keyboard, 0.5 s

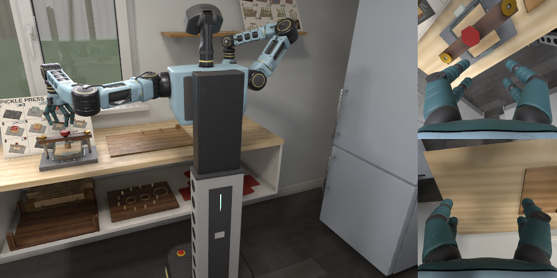R 110 339 1627, 0 100 0, -95 0 -30, 112, tips 19 -66 131, 19 66 131, -19 66 131, -19 -66 131. L -651 436 1243, 0 100 1, 97 1 -23, 59, tips 19 38 131, 19 -37 131, -19 -37 131, -19 37 131. Base. Camera 656, 0 38 92, 100 -1 0

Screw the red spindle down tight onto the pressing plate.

L> d8 r7 s20
